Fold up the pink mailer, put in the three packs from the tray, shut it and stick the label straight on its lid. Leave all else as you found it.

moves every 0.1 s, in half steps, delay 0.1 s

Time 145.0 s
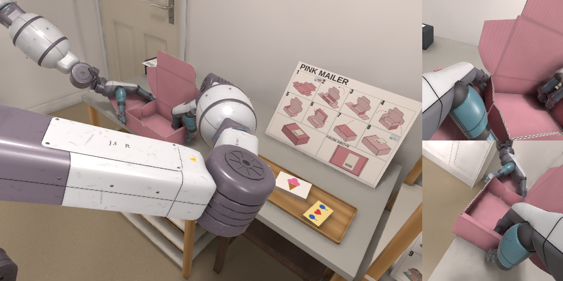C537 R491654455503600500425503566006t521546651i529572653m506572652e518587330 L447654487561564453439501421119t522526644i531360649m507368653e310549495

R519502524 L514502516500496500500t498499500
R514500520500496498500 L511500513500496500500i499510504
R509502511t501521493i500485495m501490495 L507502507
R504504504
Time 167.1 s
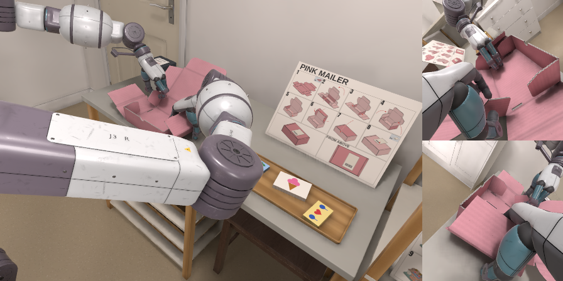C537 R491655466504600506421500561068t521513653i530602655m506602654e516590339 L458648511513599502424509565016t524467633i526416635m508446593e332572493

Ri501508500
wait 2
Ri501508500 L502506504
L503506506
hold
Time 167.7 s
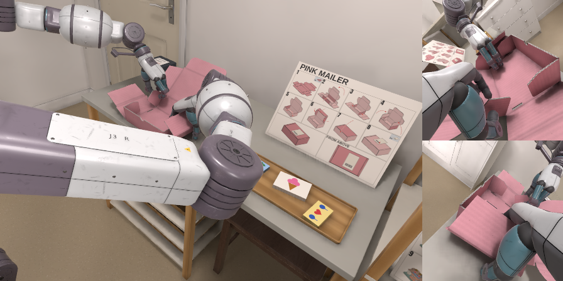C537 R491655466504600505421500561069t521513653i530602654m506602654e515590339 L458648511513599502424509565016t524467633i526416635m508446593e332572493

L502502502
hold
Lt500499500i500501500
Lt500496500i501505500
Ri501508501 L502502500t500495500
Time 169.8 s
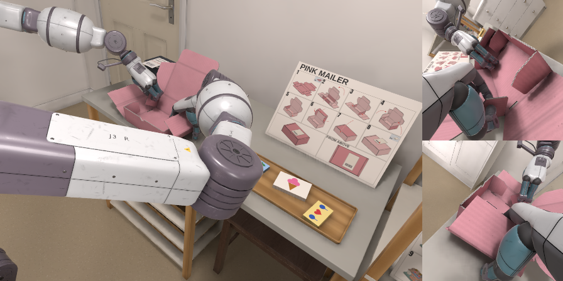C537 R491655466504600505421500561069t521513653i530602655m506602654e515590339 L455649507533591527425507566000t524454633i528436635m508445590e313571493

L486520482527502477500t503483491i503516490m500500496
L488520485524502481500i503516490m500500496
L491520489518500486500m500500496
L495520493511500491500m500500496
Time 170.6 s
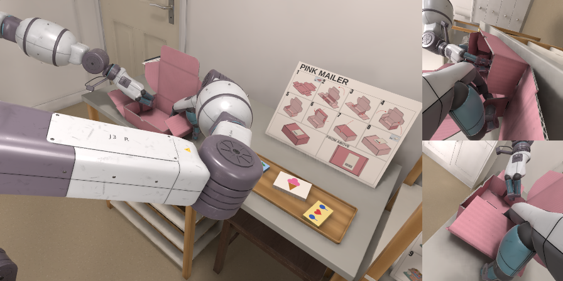C537 R491655466504600505421500561069t521513653i530602655m506602654e516590339 L451652503551572547427507568000t524454633i528436635m508445581e301573491

Lm500499499
hold
L502510502
hold
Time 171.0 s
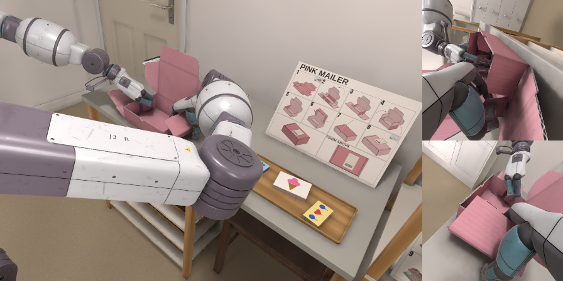C537 R491655466504600505421500561069t521513653i530602655m506602654e516590339 L451652503551572547427506568000t524454633i528436635m508445579e301573491

hold
hold
hold
hold
hold
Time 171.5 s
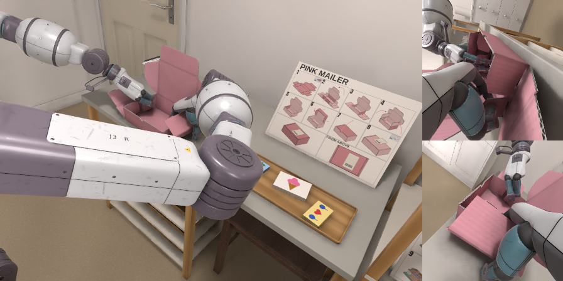C537 R491655466504600505421500561069t521513653i530602655m506602654e516590339 L451652503551572547427506568000t524454633i528436635m508444579e301573491

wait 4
Ri501508500
hold
hold
hold
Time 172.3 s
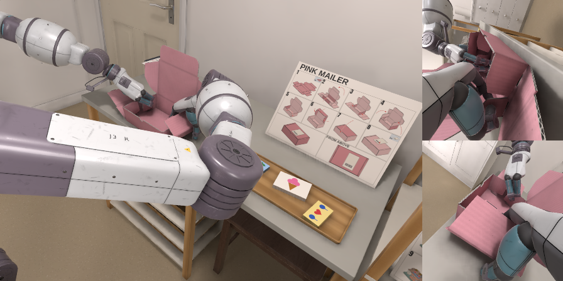C537 R491655466504600505421500561069t521513653i530603654m506602654e516590339 L451652503551572547427506568000t524454633i528436635m508444579e301573491

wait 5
Ri501507501
hold
hold
hold
hold
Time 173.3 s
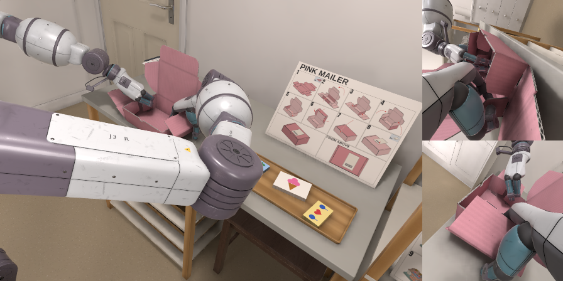C537 R491655466504600505421500561069t521513653i530602655m506602654e516590339 L451652503551572547427506568000t524454633i528436635m508444579e301573491

hold
hold
hold
hold
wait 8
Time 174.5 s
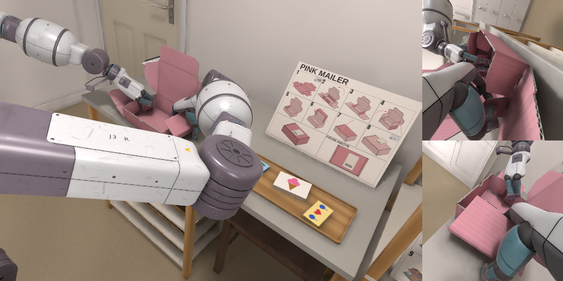C537 R491655466504600505421500561069t521513653i530602655m506602654e516590339 L451652503551572547427506568000t524454633i528436635m508444579e301573491

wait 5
Ri500508500
hold
hold
hold
Ri501507500
hold
hold
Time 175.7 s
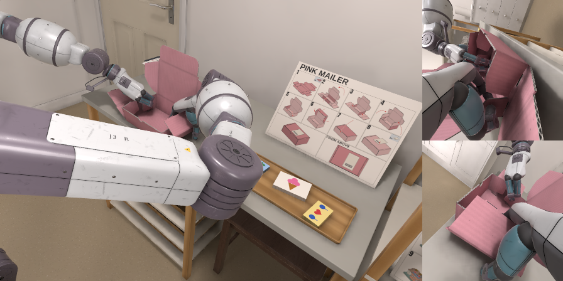C537 R491655466504600505421500561069t521513653i530603654m506602654e516590339 L451652503551572547427506568000t524454633i528436635m508444579e301573491

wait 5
Lt504483491
hold
Ri501507501
hold
hold
R500506498498500500500t500497500i501511500m500503500
R500486498503500506500t500493500i501515499m500507500
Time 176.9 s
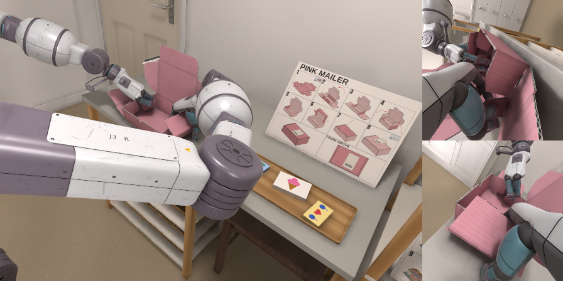C537 R491655466504600505421500561069t521513653i530602655m506602654e516590339 L451652503551572547427506568000t524454633i528436635m508444579e301573491

R504474496510502515500t500490500i501517498m500510500
R509466491516504522500i500503500
R509476487517504528500i499496501
R511478491521502530500i499493501e494530461
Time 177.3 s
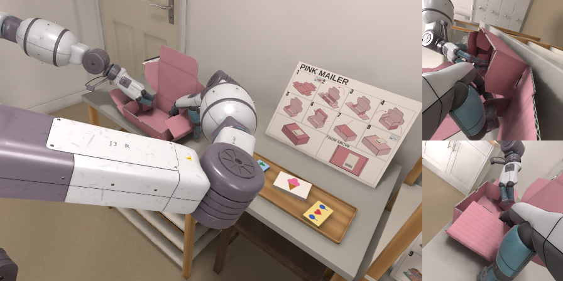C537 R491650465494599512422488562091t521504653i531620654m506612654e516592334 L451652503551572547427507568000t524454633i528436635m508444579e301573491

R511482491521500532500e489534469
R513484491521500532500e487540474
R511488491520500534500e482546478
R513490491523500533500e480548482
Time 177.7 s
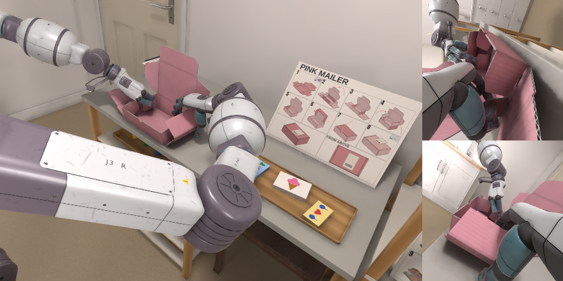C537 R492645464473593526428463559090t521503653i530613655m506613654e514599327 L452652503551572547427507568000t524454633i528436635m508444579e301573491

R513488491525500533500e477548485
R513492489523500531500
R513494491521500528500
R511494495519500524500
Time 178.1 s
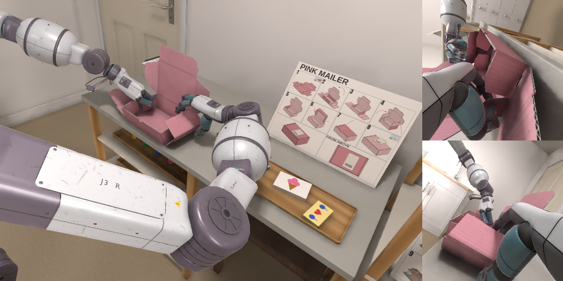C537 R494642462453579540439439550090t521503653i530613655m506613654e510608323 L452652503551572547427506568000t524454633i528436635m508444579e301573491

R506498497512500515500
hold
hold
hold
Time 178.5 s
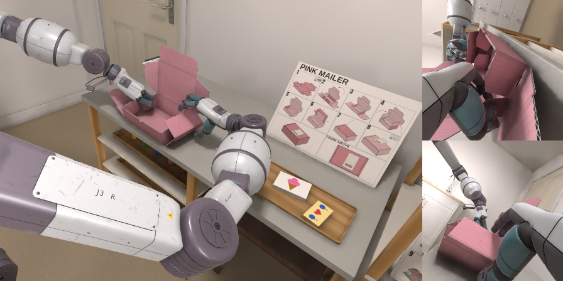C537 R495640461445569547447428544090t521503653i530613655m506613654e506614323 L452652503551572547427506568000t524454633i528436635m508444579e301573491

hold
R491506509t500502500i500499500m500498500
R482508514498502502500t500506500i500495500m500495500
R485508512500502502500t500509500i500492500m500491500
R495502506502502502500t500511500i500490500m500490500
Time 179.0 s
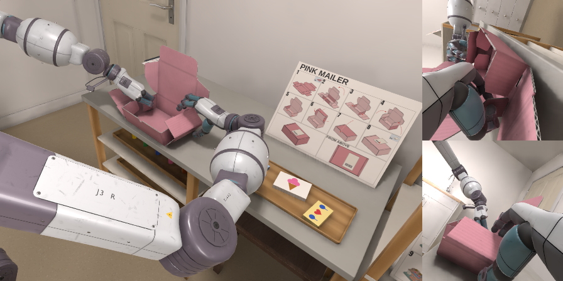C537 R493641463445569546447428545086t521505653i530611655m506611654e506614324 L452652503551572547427506568000t524454633i528436635m508444579e301573491

R500500502t500505500i500490500m500489500
R498500502t500497500i500489500m500489500
R498500504i500489500m500501500
R495500506i500489500m500505500
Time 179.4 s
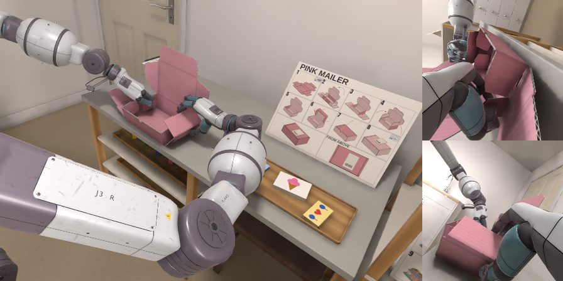C537 R493641464444568547448427545068t521510653i530598655m506599655e505615324 L452652503551572547427506568000t524454633i528436635m508444579e301573491

R495500506498500500500t500508500i500499499m500498499
R493502505498500498500t501523499i500495499m500490499
R493502507496500496500t502535497i500488498m500486498
R491502507t502534496i500483497e508488505
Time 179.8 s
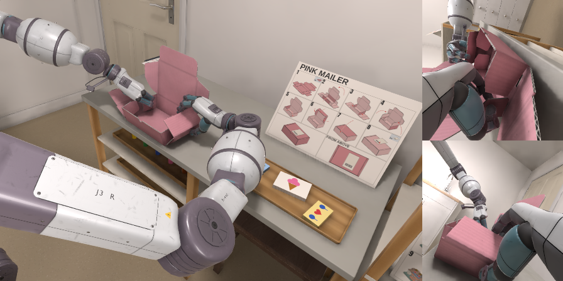C537 R492641464445569547448428545065t521510653i530594654m506596654e505615324 L452652503551572547427506568000t524454633i528436635m508444579e301573491

R491500509496500496500t502534494i499479495m500491498e508488505
R491504509496500496500i499480496e505490507
R491502509495498493500e505490509
R489502509493498491500i500484497m500498500
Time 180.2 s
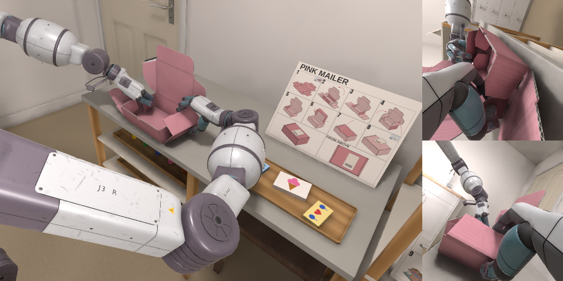C537 R491642465448574544445432549051t522516653i530589653m506587652e507612325 L451653504550572548427506568000t524455633i528436636m508444579e301573491

R489504509493500491500
R491504509495500491500
R491504507495498491500
R491502507493498491500
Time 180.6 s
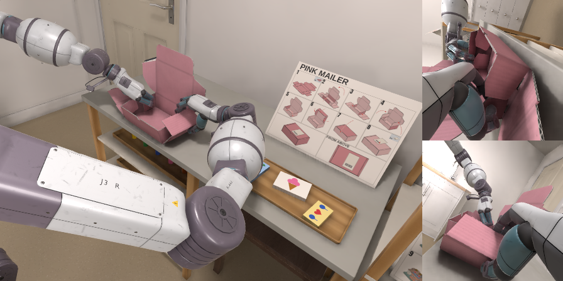C537 R490643466454580539440440553048t522518653i530588653m506586653e509609326 L451653504550572548427506568000t524455633i528436636m508444579e301573491

R493500507494500495500
R495500506498500498500
hold
hold
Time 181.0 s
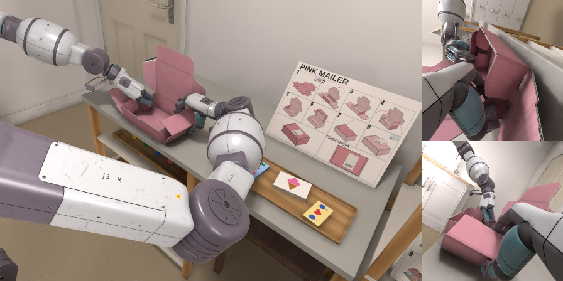C537 R490644466459584535437446556047t522519653i530587653m506586653e511606327 L451653504550572548427506568000t524455633i528436636m508444579e301573491

R496498504502498502500
hold
hold
Rt500521497i500489498 L505508494
Rt500507500i500496500 L505510494
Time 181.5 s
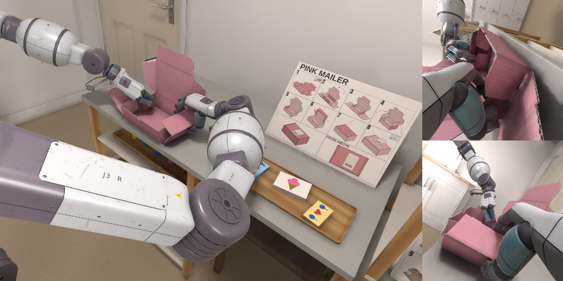C537 R490644466459585534436447556047t522519653i530587653m506586653e511606327 L451653504550572548427506568000t524455633i528436636m508444579e301573491

Rt500499500i500501500m500501500 L505512494
L505514494
Rm500502500
Rt500502500i500500499
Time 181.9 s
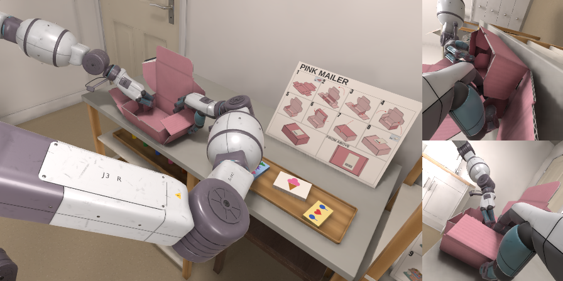C537 R489643466459584534436446555054t522514653i530590654m506586653e511606327 L451653504550572548427506568000t524455633i528436635m508444579e301573491

Rt500501500i500502500m500503500
Rt499498500i500508501m500509501
Rt499495500i500514501m500514501
Rt499491500i500516500m500516501
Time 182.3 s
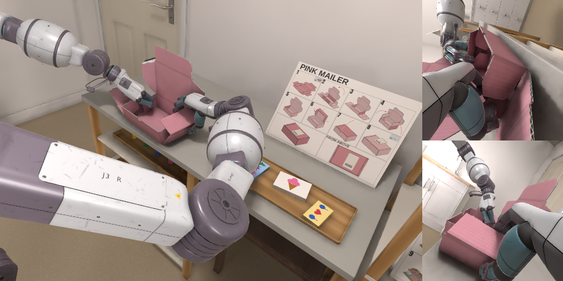C537 R489644467458584535436446555059t522513653i530593654m505591653e510606327 L451653504551572548427506568000t524455633i528436635m508444579e301573491

R504496496505500507500t499487500i500513500m500515501
R509492493511502511500i500509500m500511500
R511492491512502515500t500496500m500507500
R511490491512502515500t500501500
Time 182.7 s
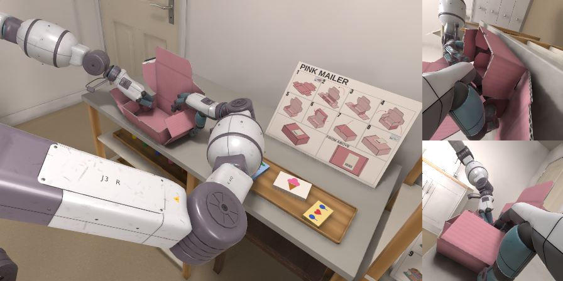C537 R490643466455581538439441553090t521501653i530611654m505610654e509608326 L452653504551572547427507568000t524454633i528436635m508444579e302573491

R511490491512502515500t500503500e491518489
R509490493513502513500t500503500 L500508500
R507496495507500509500
R502500498
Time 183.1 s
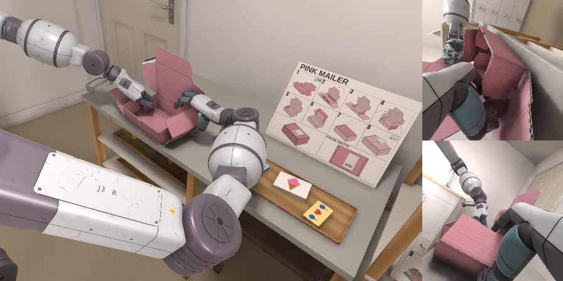C537 R492640464448572546446431548091t521502653i530613654m505613654e507612323 L452653503551572547427507568000t524454633i528436635m508444579e302573491

hold
R500500502500500500500
hold
R500500500 Lt505483492i504516488
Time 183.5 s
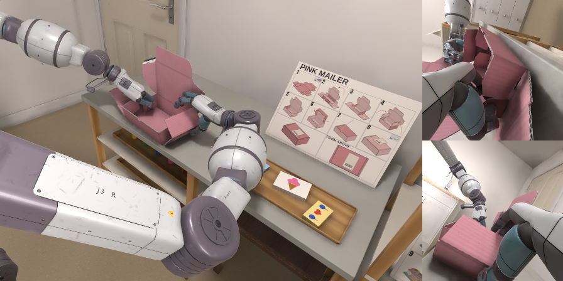C537 R492640464447571546447429547090t521503653i530613654m505613654e507613323 L452653503551572547427507568000t524454633i528436635m508444579e302573491

R496496500504504502500
R492492499508506505500
R487492505508504505500t500501501
R482492514504502504500t501501501
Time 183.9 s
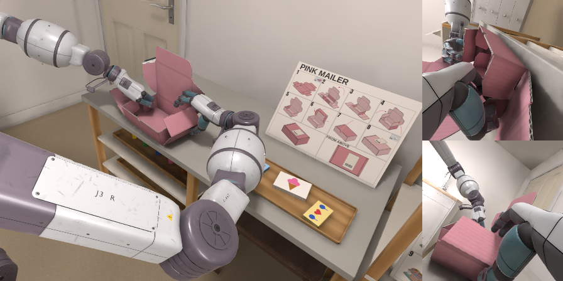C537 R491639464447569549449427546090t521503653i530613654m505613654e506614321 L452653503551572547427507568000t524454633i528436635m508444579e302573491

R477498522
R478504520
R487504513
Rt500503500
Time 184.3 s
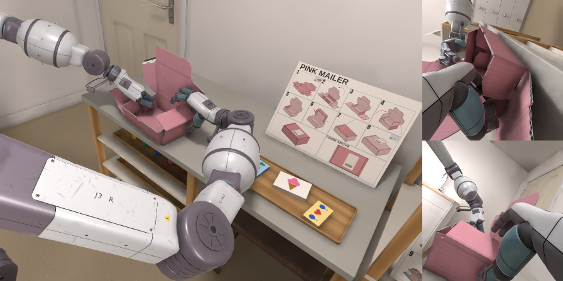C537 R487638467446567550451426546091t521502654i530613654m505613654e505616323 L452653503551572547427507568000t524454633i528436635m508444579e302573491

hold
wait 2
R500506498t501500500i500495500m500496500
R501510494502502500500t500499500i500492500m500493500
R501510494i500489500m500490500e501500490
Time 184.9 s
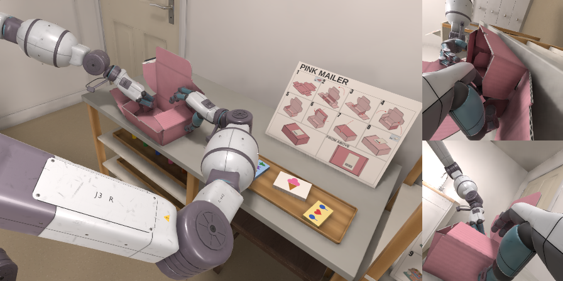C537 R487638468446567550451426546089t521502653i530612654m505612654e505616323 L452653503551572547427506568000t524454633i528436635m508444579e302573491

R502508496500500500500i500489500m500489500
R504504498498500500500i500489500m500489500
R502506498i500489500m500501500
R502506498498500498500i500489500
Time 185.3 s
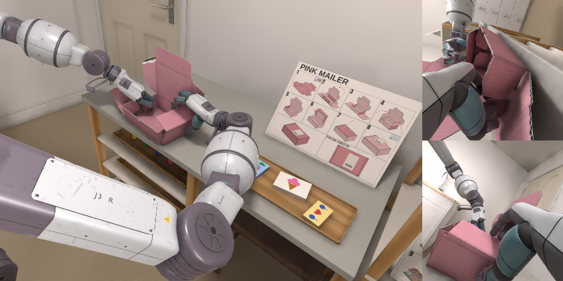C537 R487639467446567551451426546078t521500653i530598654m505600654e505616322 L452653503551572547427506568000t524454633i528436635m508444579e302573491

R502508500t500508501i500499500m500498500
R502506500t500509501i500503500
R502506498i500502500m500494500
R504506498498500500500t500505500m500497500
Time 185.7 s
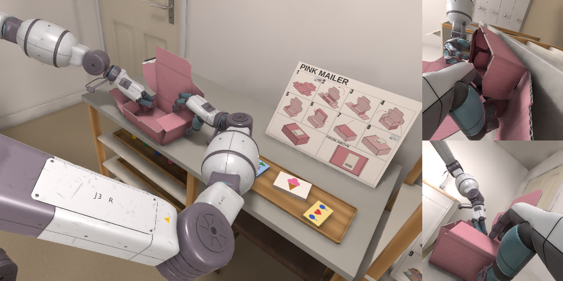C537 R487641466447568550450427547070t522505654i530593654m505598654e505616322 L452653503551572547427506568000t524454633i528436635m508444579e302573491

R502506498498500498500i500498500m500498500
R502506500t500504500i500497500m500497500
R502506498t500504500i500496500m500497500
R502506498498500498500i500496500m500497500
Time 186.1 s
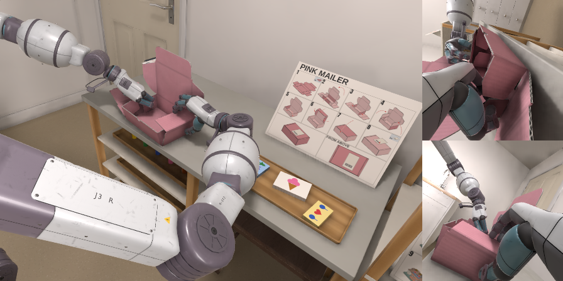C537 R488641466448569550450428547064t522509654i530592655m505595654e505616322 L452653503551572547427506568000t524454633i528436635m508444579e302573491

R502506500496500496500t500504500i500496500m500497500
R502506502494500495500t500505499i500496499m500496499
R502506500494500495500i500495499
R502506500494500495500m500495499
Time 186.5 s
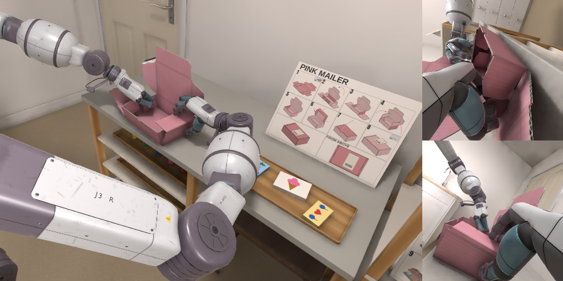C537 R488642466449571548448430549058t522512654i530589655m506593655e506615322 L452653503551572547427506568000t524454633i528436635m508444579e302573491

R500506502494500495500t500503500
hold
hold
hold
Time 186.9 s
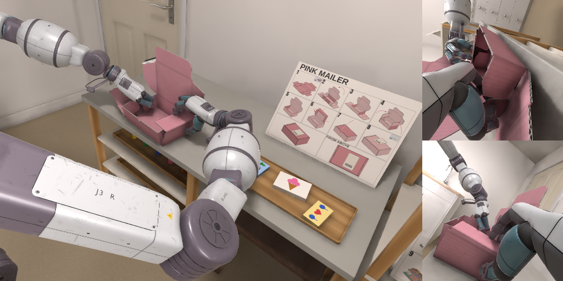C537 R488642466451574547446432550057t522514653i530589654m505593654e507613322 L452653503551572547427507568000t524454633i528436635m508444579e302573491

Lt503491496i502509494
Lt499500500i500501500
Lt500501500i500499500
hold
Lt501501500i500499500
Lt501501500i500499500
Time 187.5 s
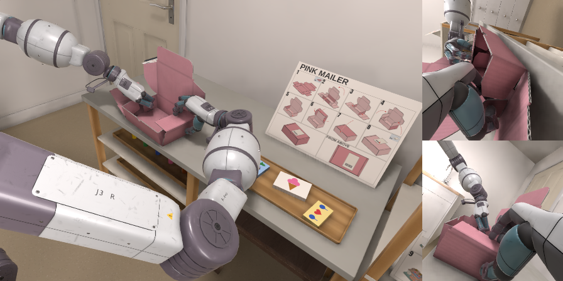C537 R488642466451574547446432550057t522514653i530589654m505593654e507613322 L452654503551572547427506568000t523456633i528435636m508444579e302574491

Lt500505500i499495500m500500501
Lt500510500i498488499m500500503
Lt500511500i498486500m500501511
Lt501509502i499488500m500501510
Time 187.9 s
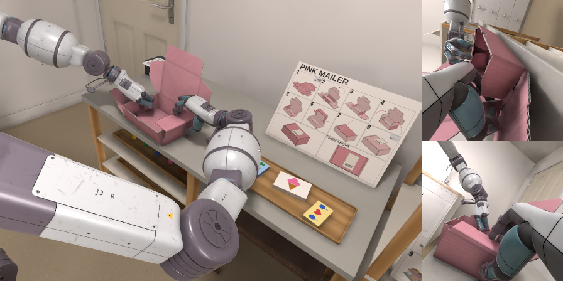C537 R488642466451574547446432550057t522514653i530589654m505593654e507613322 L452654503550572547427506568004t523461633i527429635m508444579e302574491

R502506500 Lt500504500i499494500m500500515
Rt500505500i499494500m500494500 Lt501501500m500499513
Lt500499499
Lm500499507
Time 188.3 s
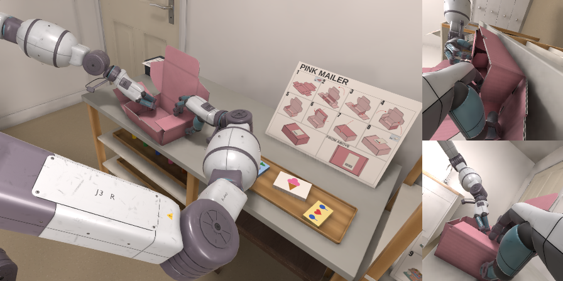C537 R488642466451574547446433551054t522515653i530587654m505591654e507613322 L451654503551572547427506568016t524469633i526418635m509446594e302573491

Rm501495499
Lt500499500m500499504
L496500500t500498500m499499501
Rt499504500 L487486491
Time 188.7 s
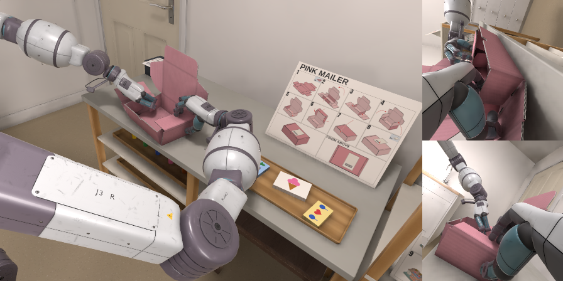C537 R488642466451574547446432551052t522515653i529586655m506590655e507613322 L451654503551572547427506568016t524467633i526417635m509445599e302573491

L478470479
L473458473m500499498
L465448468498500500500m500500496
L458440465492498499500
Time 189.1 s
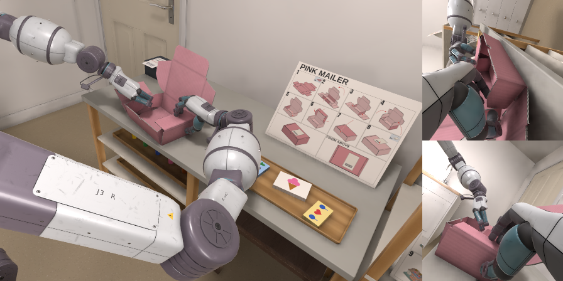C537 R488642466451574546446433551052t522516654i529586655m506589655e507613322 L447648500550572547427506568015t524466633i526417635m508444599e296572490

L456446477482494498500m500501497
L462462496470492497500
L469478511462492498500m501501498
Ri501496499 L474484517460490498500
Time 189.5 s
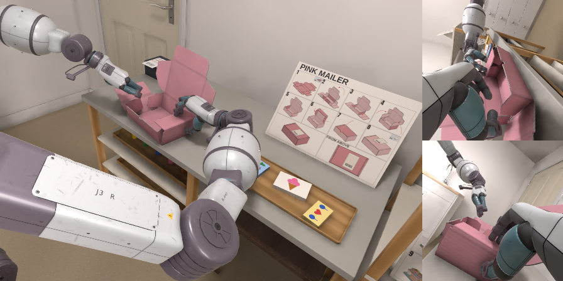C537 R488642466451574546446433551051t522516654i529586655m506589655e507613322 L439638495550577541425515564014t524466633i526418635m508445595e286567488

L474486517460490496500m500501499
L474486517462490496500
L474486519462490496500
L478488516462488496500
